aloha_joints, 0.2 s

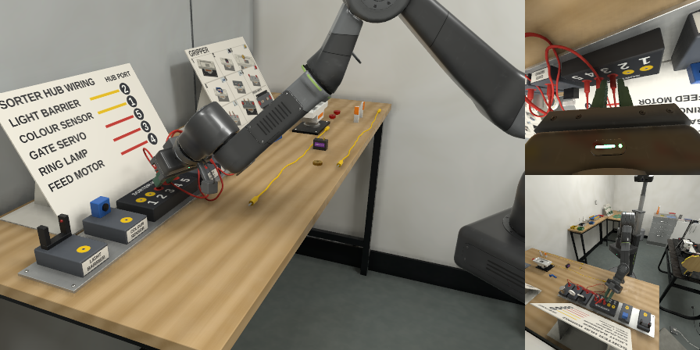R joints -54 63 70 -78 28 106, 606 547 67, 71 19 -68, -26 97 1, 18. Torso joints 460. Base. Camera -293 855 465, 78 -49 -39, -53 -85 0
[-0.936, 1.106, 1.224, -1.370, 0.487, 1.846, 0.16, 0.460, 0.000, 0.000, 0.000]

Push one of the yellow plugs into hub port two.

[-0.968, 1.027, 1.267, -1.229, 0.519, 1.760, 0.25, 0.460, 0.000, 0.000, 0.000]
